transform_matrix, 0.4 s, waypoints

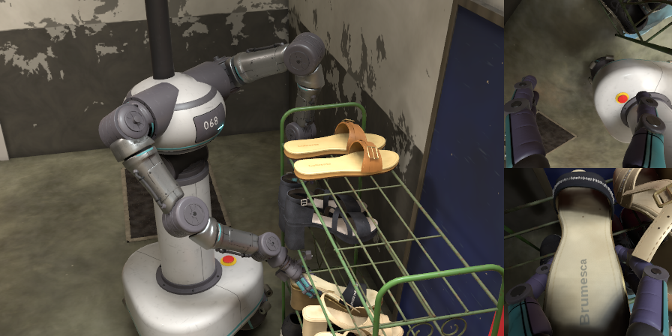R 386 39 356, 63 37 -68, 51 -86 0, 45, tips 0 -30 96, 8 27 97, -8 26 97. L 220 240 488, 0 0 -100, 0 -100 0, 83, tips 0 50 96, 8 -49 97, -8 -49 97. Camera 980 -1048 1371, -51 71 -48, 82 57 -3
right matrix: 0.588 0.507 0.630 0.386 0.348 -0.862 0.368 0.039 0.730 0.003 -0.683 0.356; gripper: 0.045; thumb: 0.000 -0.030 0.096; index: 0.008 0.027 0.097; middle: -0.008 0.026 0.097
left matrix: 1.000 0.001 -0.001 0.220 0.001 -1.000 0.000 0.240 -0.001 0.000 -1.000 0.488; gripper: 0.083; thumb: 0.000 0.050 0.096; index: 0.008 -0.049 0.097; middle: -0.008 -0.049 0.097

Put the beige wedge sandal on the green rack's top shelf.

right matrix: 0.541 0.507 0.671 0.377 0.320 -0.862 0.393 0.033 0.778 0.002 -0.629 0.368; gripper: 0.026; thumb: 0.000 0.008 0.078; index: 0.008 -0.006 0.084; middle: -0.008 -0.007 0.083
left matrix: 1.000 0.001 0.000 0.220 0.001 -1.000 0.000 0.240 0.000 0.000 -1.000 0.488
